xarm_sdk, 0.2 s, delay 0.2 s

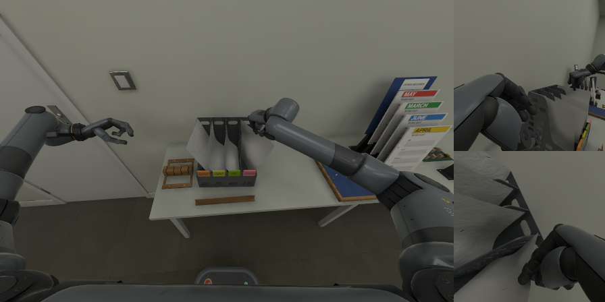R 669 -126 288, 24 -11 -97, 79 60 13, 0, tips 10 53 120, 22 34 117, 6 47 63, -14 43 56. L 569 406 331, -16 -80 -57, -81 44 -39, 22, tips 16 -27 123, 25 -66 124, 6 -66 125, -13 -40 66. Base. Head 1 48. Camera 129 1 742, 67 1 -74, 1 -100 0
right.set_servo_cartesian([668.9, -125.8, 287.8, 172.4, 13.0, 125.2])
right.set_gripper_position(0)
right.move_thumb(10.1, 53.0, 119.6)
right.move_index(22.4, 33.6, 117.5)
right.move_middle(5.6, 47.2, 63.1)
right.move_ring(-13.5, 42.5, 56.2)
left.set_servo_cartesian([569.4, 406.3, 330.8, -145.8, -46.2, -144.3])
left.set_gripper_position(195)
left.move_thumb(16.4, -27.4, 123.4)
left.move_index(25.2, -65.9, 124.5)
left.move_middle(5.6, -66.0, 124.7)
left.move_ring(-13.1, -39.9, 66.4)
base.move(0.0, 0.0, 0.0)
head.move(0.6, 47.9)

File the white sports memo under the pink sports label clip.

right.set_servo_cartesian([669.2, -125.9, 288.4, 172.4, 13.2, 125.2])
right.set_gripper_position(89)
right.move_thumb(14.7, 25.9, 123.5)
right.move_index(25.5, 70.4, 126.2)
right.move_middle(5.6, 44.3, 71.2)
right.move_ring(-13.5, 41.4, 64.5)
left.set_servo_cartesian([569.5, 406.6, 330.9, -145.8, -46.2, -144.3])
left.set_gripper_position(197)
left.move_thumb(16.5, -27.3, 123.4)
left.move_index(25.0, -65.9, 124.5)
left.move_middle(5.6, -66.3, 124.9)
left.move_ring(-13.3, -39.9, 66.5)
base.move(0.1, 0.0, 0.0)
